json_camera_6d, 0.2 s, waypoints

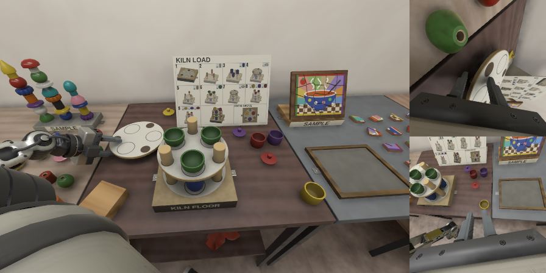R 330 54 232, -21 15 97, 95 -21 24, 19. L -330 36 601, 47 7 88, 40 -90 -14, 44. Base. Head 32 43. Camera 472, 0 -74 -68
{"right": {"position": [0.330, 0.054, 0.232], "rotation": [-0.241, -0.965, 0.102, 0.948, -0.211, 0.240], "gripper": 0.019}, "left": {"position": [-0.330, 0.036, 0.601], "rotation": [-0.786, -0.423, 0.451, 0.403, -0.904, -0.145], "gripper": 0.044}, "base": [0.000, 0.000, 0.000], "head": [0.555, 0.742]}

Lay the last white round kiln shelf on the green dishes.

{"right": {"position": [0.330, 0.054, 0.232], "rotation": [-0.241, -0.965, 0.102, 0.948, -0.211, 0.240], "gripper": 0.019}, "left": {"position": [-0.328, 0.036, 0.601], "rotation": [-0.783, -0.419, 0.459, 0.400, -0.905, -0.144], "gripper": 0.004}, "base": [0.000, 0.000, 0.000], "head": [0.556, 0.739]}
